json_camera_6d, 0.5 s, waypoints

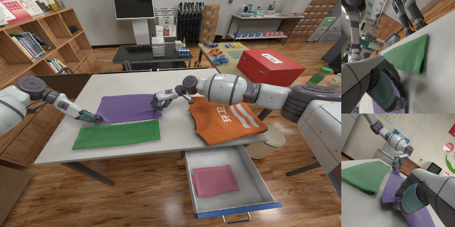R -84 -26 711, -44 62 65, -89 -22 -39, 0, tips 23 50 153, 29 69 155, 6 64 154. L -454 16 657, 27 26 93, -84 -41 36, 52, tips 21 -22 153, 30 -95 155, 6 -94 155. Base. Head -6 49. Camera 1349, 0 -66 -75
{"right": {"position": [-0.084, -0.026, 0.711], "rotation": [0.099, 0.751, -0.653, -0.895, -0.220, -0.389], "gripper": 0.000, "thumb": [0.023, 0.050, 0.153], "index": [0.029, 0.069, 0.155], "middle": [0.006, 0.064, 0.154]}, "left": {"position": [-0.454, 0.016, 0.657], "rotation": [-0.469, 0.876, -0.111, -0.841, -0.405, 0.359], "gripper": 0.052, "thumb": [0.021, -0.022, 0.153], "index": [0.030, -0.095, 0.155], "middle": [0.006, -0.094, 0.155]}, "base": [0.000, 0.000, 0.000], "head": [-0.098, 0.851]}

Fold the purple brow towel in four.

{"right": {"position": [-0.084, -0.026, 0.711], "rotation": [0.099, 0.751, -0.652, -0.895, -0.219, -0.389], "gripper": 0.000, "thumb": [0.025, 0.077, 0.142], "index": [0.029, 0.050, 0.147], "middle": [0.006, 0.055, 0.150]}, "left": {"position": [-0.462, 0.018, 0.655], "rotation": [-0.459, 0.883, -0.103, -0.846, -0.398, 0.356], "gripper": 0.053, "thumb": [0.021, -0.022, 0.153], "index": [0.030, -0.094, 0.155], "middle": [0.005, -0.094, 0.155]}, "base": [0.000, 0.000, 0.000], "head": [-0.099, 0.852]}
